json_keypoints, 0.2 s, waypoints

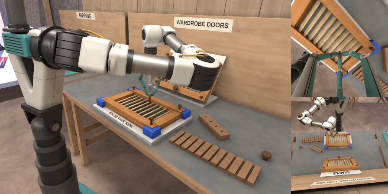R 433 -235 145, 0 1 -100, 0 -100 -1, 13, tips 0 -12 200, 12 8 200, -11 7 200. Base. Camera -345 -696 549, 77 48 -42, 53 -85 0
{"arm": {"points": [433.1, -236.0, 265.4, 433.0, -218.5, 145.5, 432.9, -251.9, 145.3], "thumb": [0.0, -11.8, 199.8], "index": [11.6, 7.5, 199.8], "middle": [-11.4, 7.3, 199.9]}, "base": [0.0, 0.0, 0.000]}

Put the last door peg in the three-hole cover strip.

{"arm": {"points": [424.7, -152.6, 265.7, 424.2, -140.9, 145.8, 424.1, -161.0, 145.5], "thumb": [0.0, -5.6, 197.5], "index": [6.4, 2.7, 197.8], "middle": [-5.9, 2.9, 197.9]}}
